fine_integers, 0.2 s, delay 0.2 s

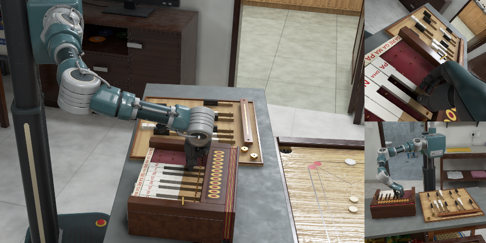R 430 -448 114, -3 -2 -100, 15 99 -3, 10, tips 15 35 126, 21 61 126, 4 59 125, -10 41 66, -21 39 60. Base. Camera 229 -1686 960, 12 86 -49, 99 -12 2
42992,-44756,11352,-2345,-31026,361,999,1474,3488,12566,2140,6077,12647,369,5897,12539,-994,4056,6621,-2149,3901,5984,0,0,0

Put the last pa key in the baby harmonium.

43205,-44350,14490,-2345,-31024,359,1938,1490,2886,12451,2141,6615,12533,469,6530,12512,-997,4068,6618,-2105,3976,5942,-22,4,2
